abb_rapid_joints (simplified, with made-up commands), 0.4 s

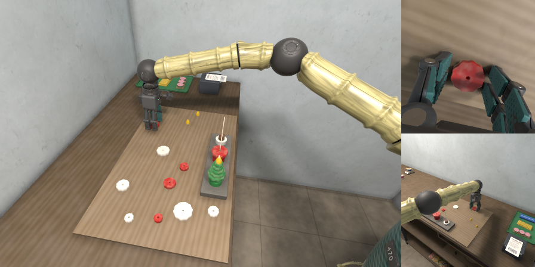R joints 108 20 47 52 -53 -75 4, 1003 -247 29, 1 0 -100, -28 96 0, 59. Torso joints 543. Camera 519 374 607, 30 -71 -64, -90 -43 5
MoveAbsJ [108.4,20.4,47.2,51.8,-52.9,-74.5,3.6], v10, fine, tool0;
g_MoveTo 58.6;
Set_torso [543.4];

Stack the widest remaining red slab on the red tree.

MoveAbsJ [108.4,20.3,47.2,51.7,-52.9,-74.6,3.5], v10, fine, tool0;
g_MoveTo 41.6;
